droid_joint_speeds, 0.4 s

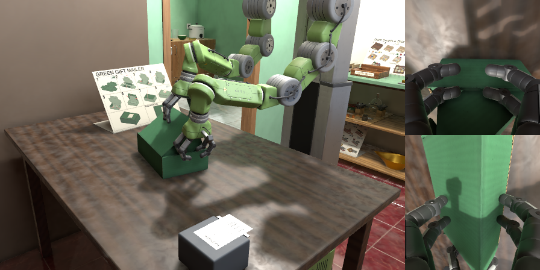R joints -23 -9 60 61 36 -120 -118, 534 -33 154, 26 0 -97, -97 -1 -26, 74, tips 18 -44 146, 18 46 146, -18 47 146, -18 -44 147. L joints -1 10 29 63 59 -126 -131, 548 127 73, 1 -25 -97, 100 1 0, 31, tips 18 24 131, 18 -23 130, -18 -24 130, -18 23 130. Torso joints 708. Base. Camera 1003 1071 544, -43 -83 -35, -89 45 2

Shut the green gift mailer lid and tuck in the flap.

[0.05, 0.25, -0.07, -0.31, 0.14, -0.12, 0.04, 0.44, 0.000, 0.000, 0.000, 0.000, -0.003, 0.002, 0.000, -0.003, 0.003, 0.000, 0.000, 0.000, 0.00, -0.01, 0.01, 0.01, 0.00, -0.01, 0.00, 0.75, 0.000, 0.000, 0.000, 0.000, 0.000, 0.000, 0.000, 0.001, 0.005, 0.000, 0.001, 0.004, 0.000, 0.000, 0.000, 0.000]
